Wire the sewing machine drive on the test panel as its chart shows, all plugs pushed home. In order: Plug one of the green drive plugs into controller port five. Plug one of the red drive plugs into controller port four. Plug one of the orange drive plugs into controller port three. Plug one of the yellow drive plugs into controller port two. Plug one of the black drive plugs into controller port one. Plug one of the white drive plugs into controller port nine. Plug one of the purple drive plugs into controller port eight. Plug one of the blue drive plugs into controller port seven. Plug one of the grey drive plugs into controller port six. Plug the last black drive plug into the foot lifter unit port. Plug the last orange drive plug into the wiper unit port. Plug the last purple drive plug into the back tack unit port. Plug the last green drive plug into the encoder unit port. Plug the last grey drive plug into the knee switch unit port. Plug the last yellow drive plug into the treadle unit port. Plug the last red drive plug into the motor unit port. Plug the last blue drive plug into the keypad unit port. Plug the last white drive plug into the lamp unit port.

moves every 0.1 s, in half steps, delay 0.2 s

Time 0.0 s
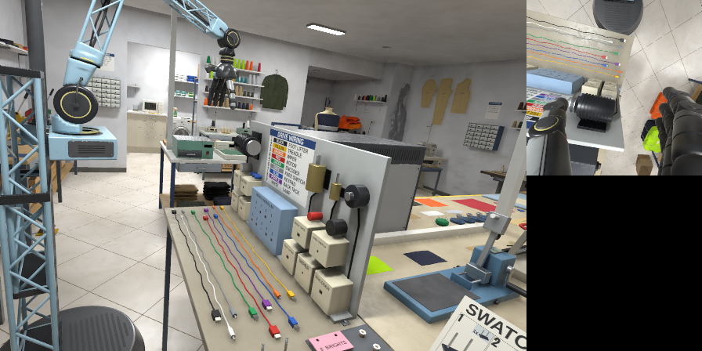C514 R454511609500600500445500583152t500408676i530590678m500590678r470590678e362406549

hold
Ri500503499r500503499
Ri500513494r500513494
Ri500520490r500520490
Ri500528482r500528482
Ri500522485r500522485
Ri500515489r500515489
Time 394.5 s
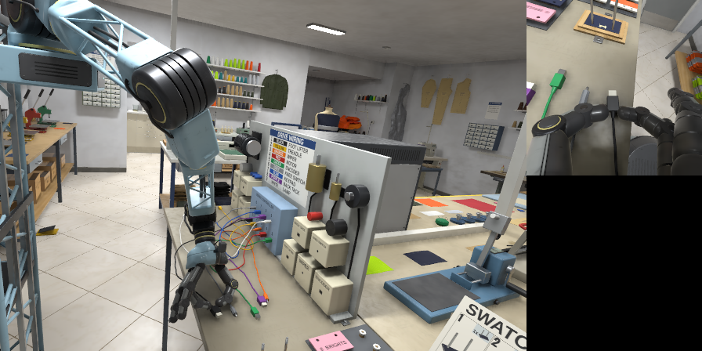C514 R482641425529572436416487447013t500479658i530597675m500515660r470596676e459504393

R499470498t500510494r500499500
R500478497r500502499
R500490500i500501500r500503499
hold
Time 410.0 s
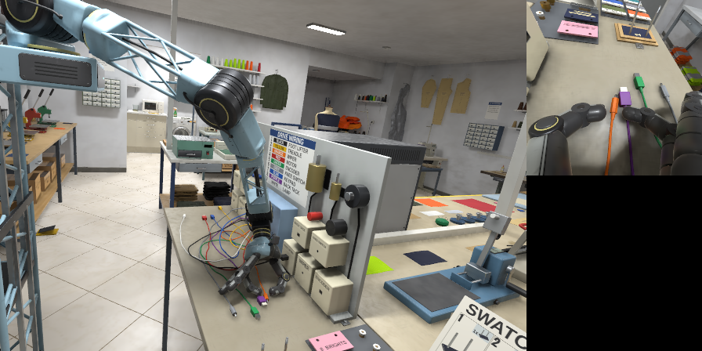C514 R518644448514564424406486470024t500476658i530619662m500522660r470625656e476507440

Rt500504500m500495500
Rt500503500m500495500
Rt500503500m500495500
Rt500504500m500495500
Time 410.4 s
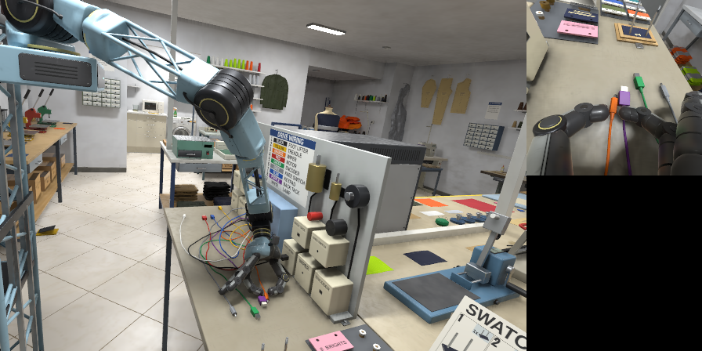C514 R518644448514564424406486470013t500480658i530619662m500516660r470625656e476507440

Rt500504500m500495500
Rt500504500m500495500
Rt500500499m500499500
Rt500506496i500504496m500490494r500498502
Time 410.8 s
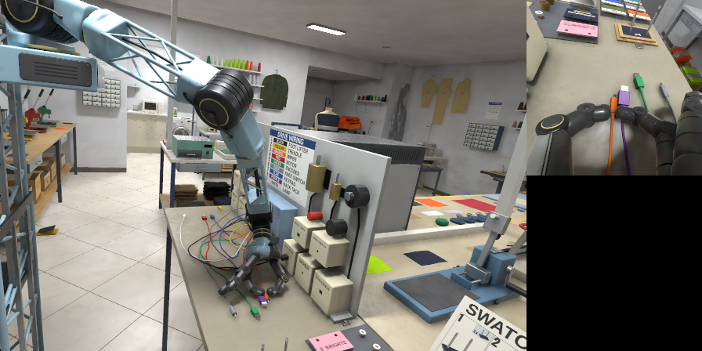C514 R518644448514564424406485470006t500483658i530619662m500512661r470625656e475507440

Rt500513492i500501499m500479487r500495505
Rt500519488i500497502m500471479r500491508
Ri500495504r500491508
Rt500519487i500495504m500470478
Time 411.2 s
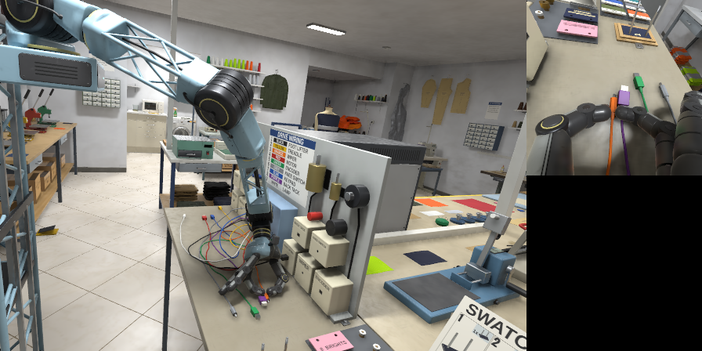C514 R518644448514564424406485471005t500483658i530617663m500511661r470623658e475507440

Rt500520487i500497502r500490508
Ri500498501r500489508
hold
Ri500497502r500490507
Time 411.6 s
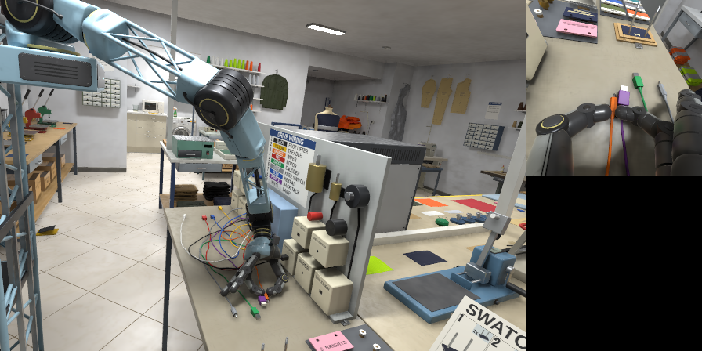C514 R518644448513564424406484471005t500483659i530610669m500511661r470618663e475507440

Ri500495503m500469477r500492506
hold
hold
R502496499t500520486i500497502r500491506
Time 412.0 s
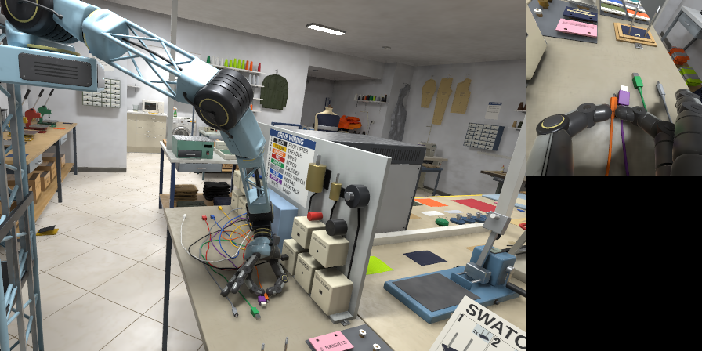C514 R518644448512564424406483471005t500484659i530606671m500511661r470617664e475507440

R502488499
R502478499
R502468499r500493505
R502462499t500520487i500501499m500470478r500492505
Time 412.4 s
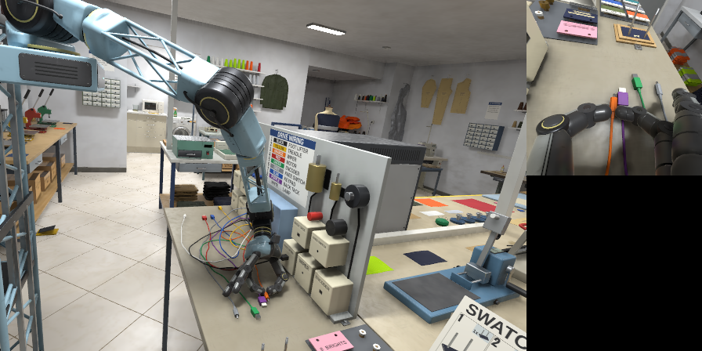C514 R518642448513564424406484471005t500484659i530603673m500511662r470611668e476506440

R502462499t500517489i500499500m500474482
R500470500t500513492i500498501m500479487r500497502
R500476500t500511494i500496502m500483490r500498501
R500488500r500499500
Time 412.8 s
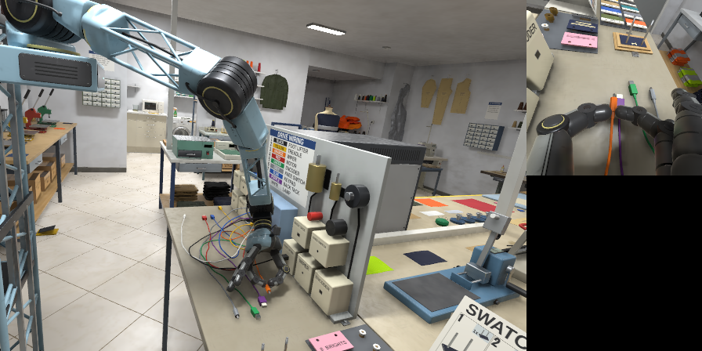C514 R518635448514564424406485470005t500484659i530602674m500511662r470602674e477500437

R500494500i500498501r500502498
Rr500501499
Rr500498501
hold
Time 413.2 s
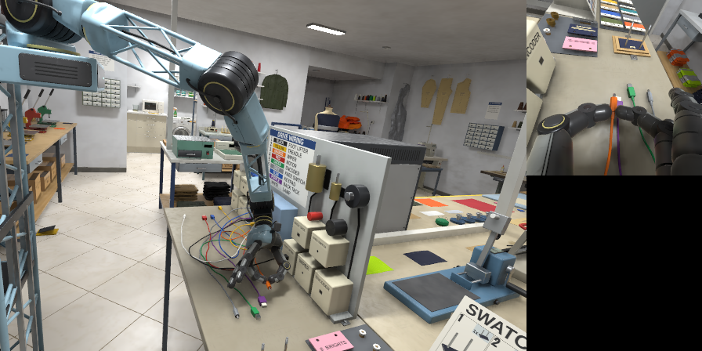C514 R518633448514564424406485470004t500484659i530599675m500511662r470602673e478497436

R500500500500498500500
R498498501500492500500
R498494501500484500500
R497490500500476500500
R496488498500470500500
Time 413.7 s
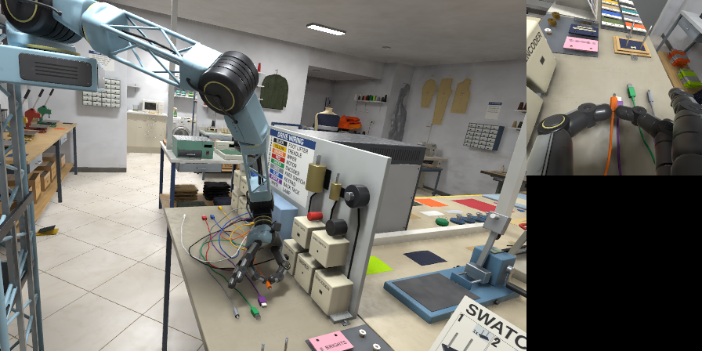C514 R518633448515564424406485468004t500484659i530599675m500511662r470600675e478497436

R494488499500464500500
R497486500502462499500t500511493m500482489r500499500
R497486500500460500500m500483489
R497486500500460500500t500512492m500480487r500499500e502466482
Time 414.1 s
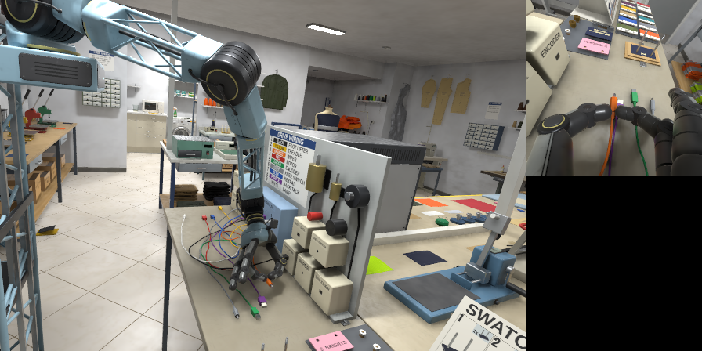C514 R518631448530564429414485450004t500484660i530599675m500511662r470600675e479491435

R496490501500460500500m500482489r500497501e501470484
R499490498500462500500t500513491m500479486
R500494500500460500500t500515490m500476484r500497501
R504496502500460500500t500517488m500474481
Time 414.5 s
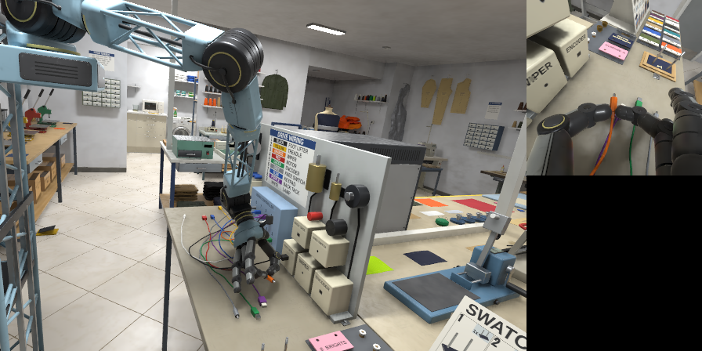C514 R517628448549564440432485429004t500484659i530599675m500511662r470598675e480484432

R504500502503460500500t500519487m500471479
R504502502503460500500t500520486m500469476
R506504501500460500500
R505506504500460500500
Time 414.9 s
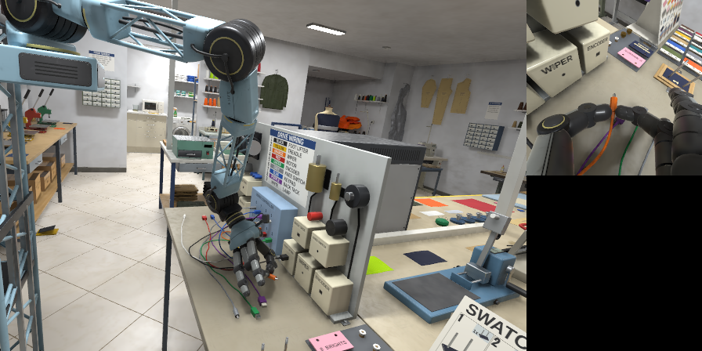C514 R518627449563564456454485412004t500484659i530599675m500512662r470595676e480478431

R508504504500460500500
R507504503503460500500
R508502501502460499500
R508504501500460500500
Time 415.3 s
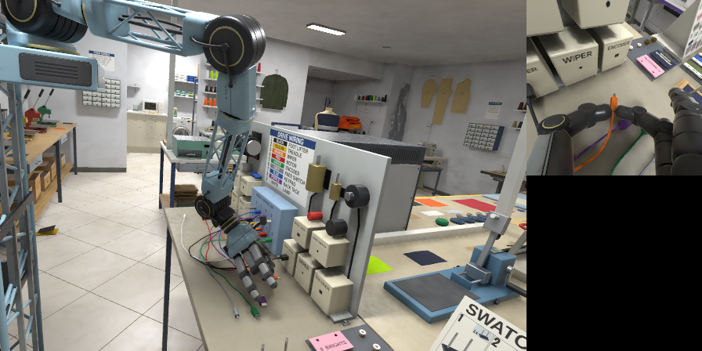C514 R520628450573564475480485403004t500484660i530599675m500511662r470595676e480476430

R508504504500460500500
R509504503501460502500
R512504504503460500500
R516502506502462499500
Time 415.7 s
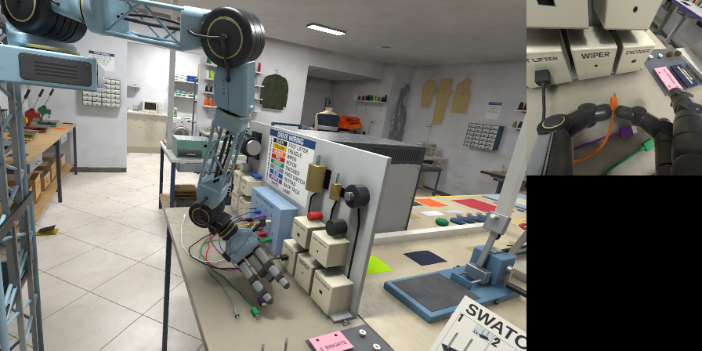C514 R521629451577564496507485401004t500484660i530599675m500511662r470595676e480473426

R525504512502464499500
R537502515500470500500
R551502521501476502500
R553500524501484502500
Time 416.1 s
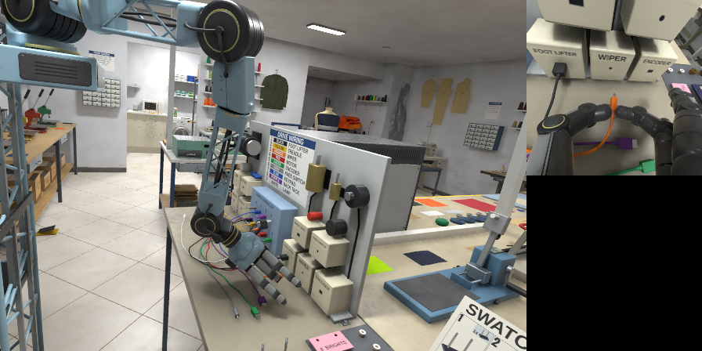C514 R524630453575564516533485407004t500484660i530599675m500511662r470595676e479472422

R544500521
R529500514500496500500
Rm500470478
Rt500517488i500499500m500474482r500497501
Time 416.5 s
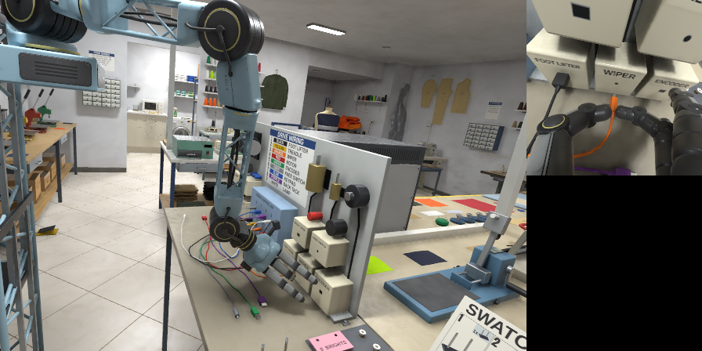C514 R534630458572564525544486411004t500484660i530599675m500511662r470595676e479472424

R500498500t500513491i500497501m500479487r500494502
Rt500511493m500483490r500496502
Ri500497501r500500501
Rr500502499
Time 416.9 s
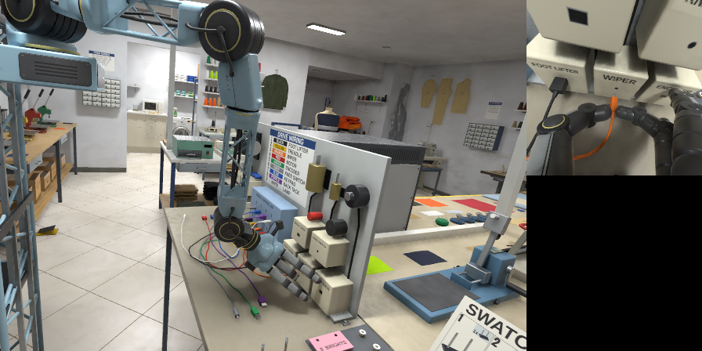C514 R535630458572564526545486412004t500484660i530597676m500511662r470592677e479472424

R500500500500502500500
R501500502500506500500r500502499
R502500503500508500500
R502500503500510500500
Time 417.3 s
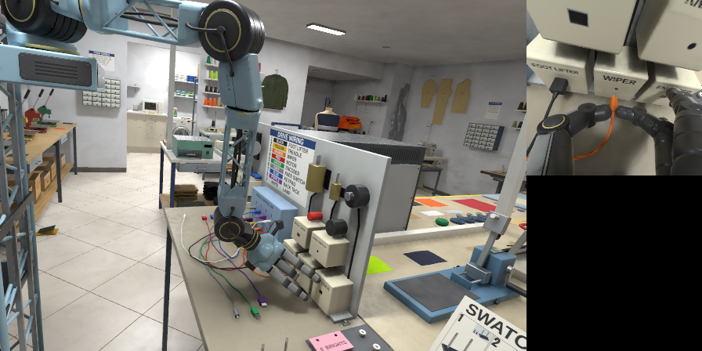C514 R536630459572564526544486411004t500484660i530594677m500511662r470592677e479472424

R502500503500510500500
R502500503500510500500
R501500504500510500500
R501500504500510500500
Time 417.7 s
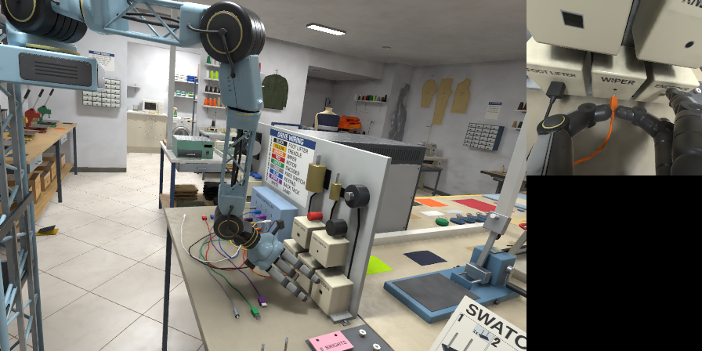C514 R536630459574564521539486409004t500484659i530594677m500511662r470594677e480472426

R502498503499510498500
R502498503499510498500
R503500505500510500500
R506500505
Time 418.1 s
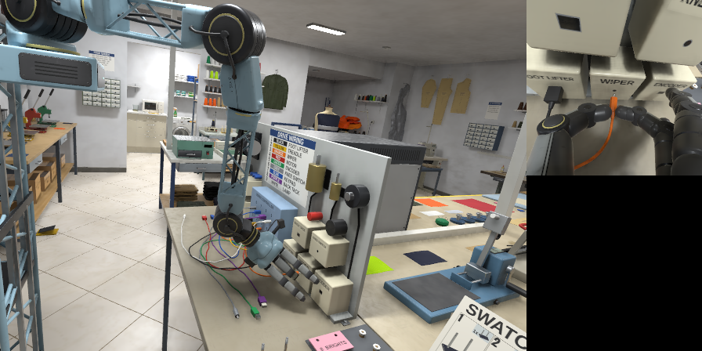C514 R537630459575564516532486406004t500484659i530594677m500511662r470594677e480472428

R508500504498504501500
R508500504
R508500504
Rm500482489r500501500
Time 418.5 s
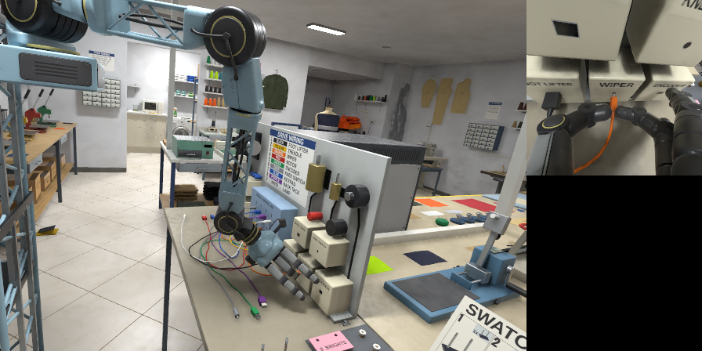C514 R538630460576564512528486405004t500484659i530594677m500511662r470594677e481473430

Rt500513491m500479487
Rt500515490m500476484
Rt500517489m500474482
Rt500520486m500470478
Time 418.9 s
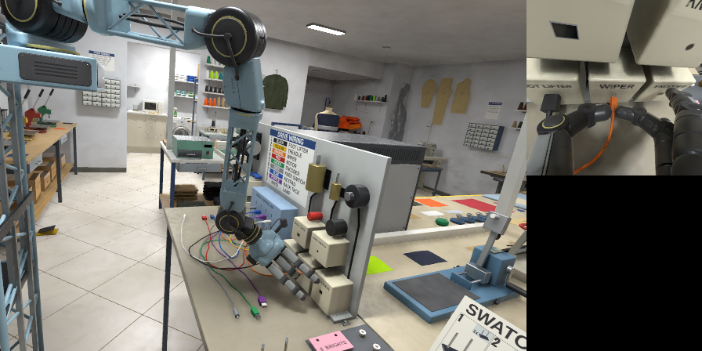C514 R538630461576564512527485405004t500484659i530594677m500511662r470595676e481472431

R504498499m500469477
R506498498
R507496495
R508496494
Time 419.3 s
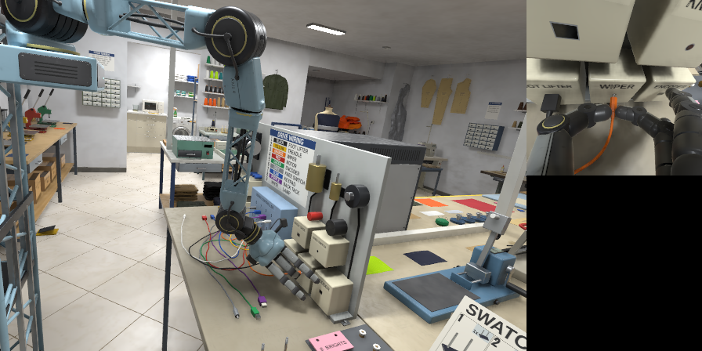C514 R538630461576564512527485405004t500484659i530594677m500511662r470595677e481472431

R509496496
R510496498
R512496499
R512498499
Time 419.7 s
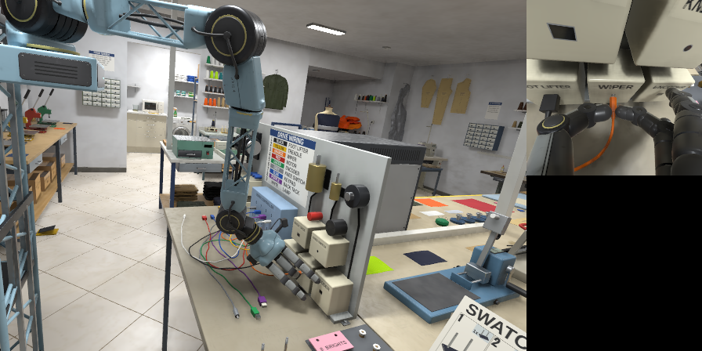C514 R539630460575565512528485405004t500484659i530594677m500512662r470595677e481472431

R512500499
R510502500
R509500499
R507496500m500468475
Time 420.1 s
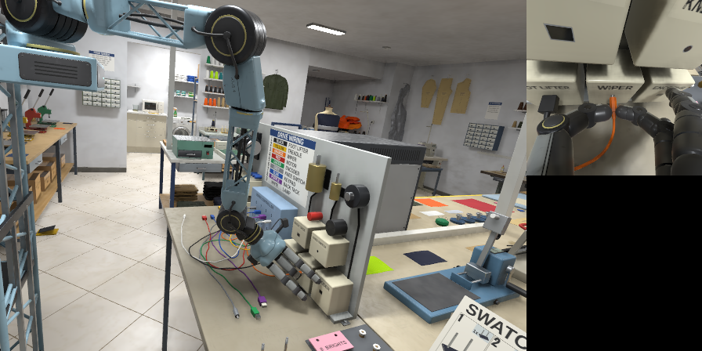C514 R539630460575565512528485405004t500484659i530594677m500512663r470595677e481472431

R504496499
hold
hold
R506498498502500499500t500512493m500479486
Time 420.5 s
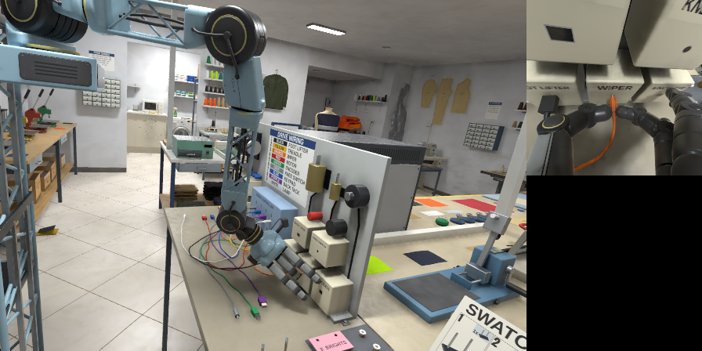C514 R539630460575565512527485405004t500485659i530594677m500512663r470595677e481472431

Rt500502499m500496498
Rt500499500m500501500
R506498501
Rt500499500m500502500
Rt500498500
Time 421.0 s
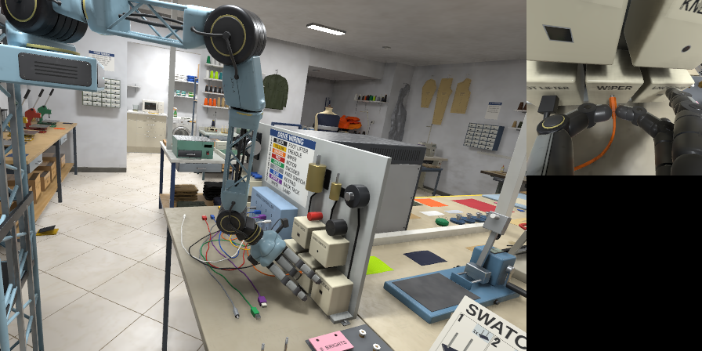C514 R539630460576564512528486405005t500484659i530594677m500512663r470595677e481472430

Rt500495500m500504500
Rt500493500i500514493m500508499r500513493
Rt500494499i500519489m500507498r500520488
Rt500497499i500519489r500521487
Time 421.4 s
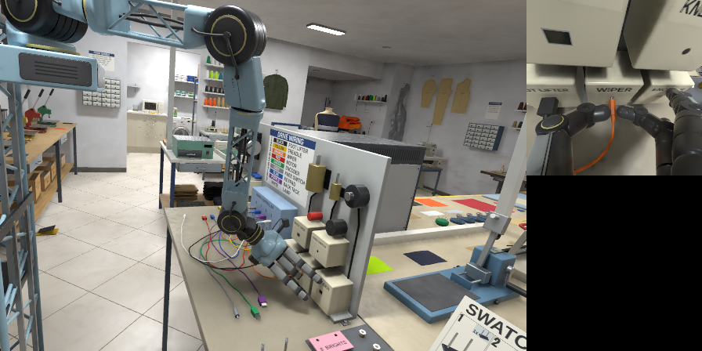C514 R540630460576564512527486405009t500482659i530594677m500514663r470595677e481472430

Ri500516489r500516489
Rt500501500i500513490m500500499r500512491
Ri500509492
Ri500506495r500505496
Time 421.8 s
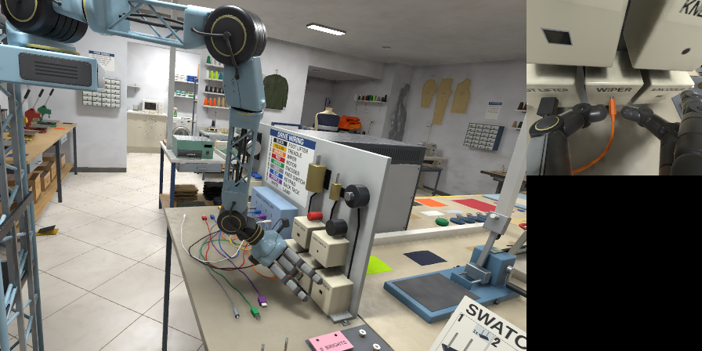C514 R540630460576564512527486405020t500477658i530615665m500521661r470616664e481472430

hold
hold
hold
R499500498500500503500
R497502500499502506500r500502498
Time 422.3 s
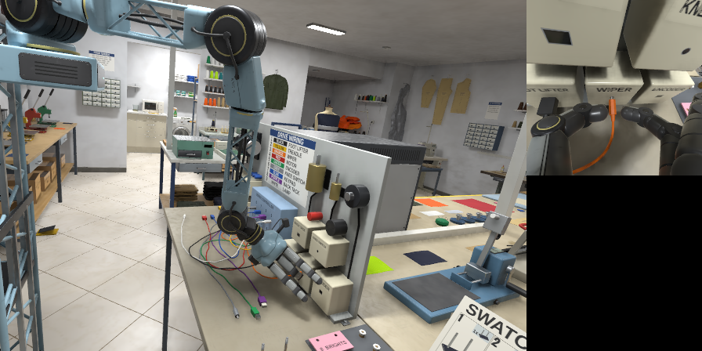C514 R540630460576564512527486405019t500478658i530625657m500520660r470623658e481472430

R497502500497502507500
R497502500497502507500
R499502498499502506500
R496502498499502506500
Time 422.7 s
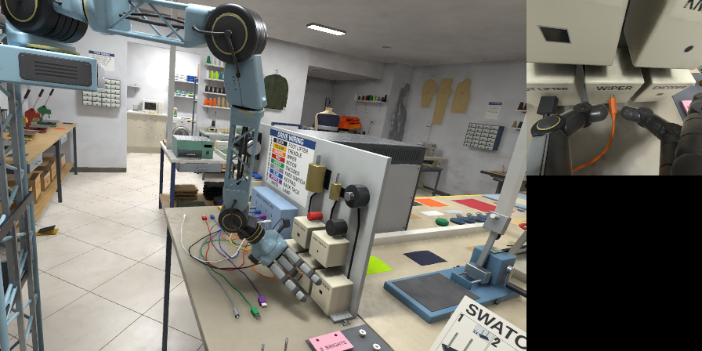C514 R539630460574567511527486405019t500478658i530625657m500520660r470623659e481471431

R496502498499502506500
R497500500497502507500
R497502500497504507500
R497502500497502507500
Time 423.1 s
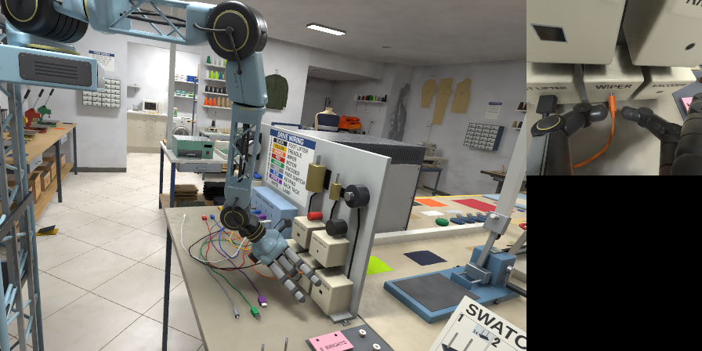C514 R539631459571569509526486404019t500478658i530625657m500520660r470623659e481469432

R497502500499502506500
R497502500499502506500
R497502500499502506500
R499502498497502507500
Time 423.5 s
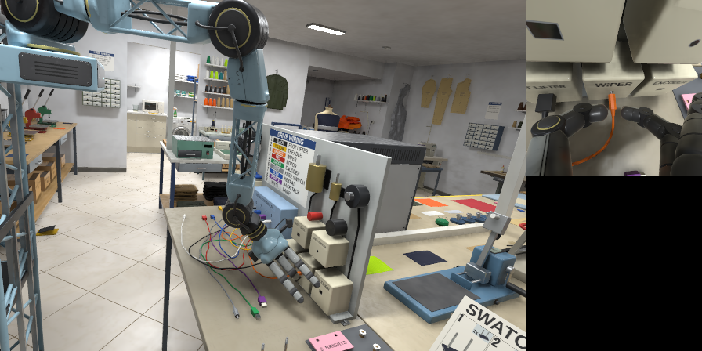C514 R538631459568573508525486404019t500478658i530625657m500520660r470623659e482468434

R499500498497502507500
R497500500499504506500
R497502500499504506500
R496504501499502506500
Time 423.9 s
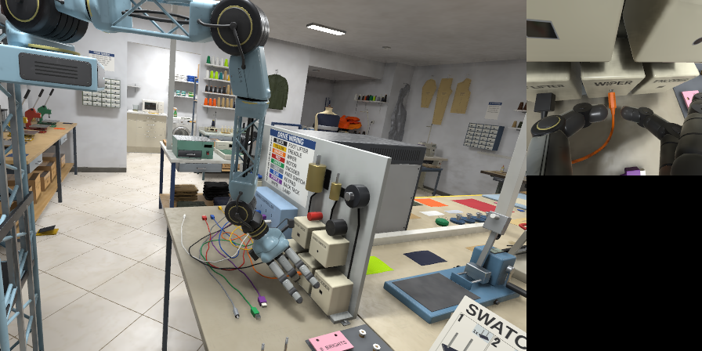C514 R538632459565575506524486404019t500478658i530625657m500520660r470623659e482466436

R497502500499502506500
R497502500499502506500
R500500500
hold
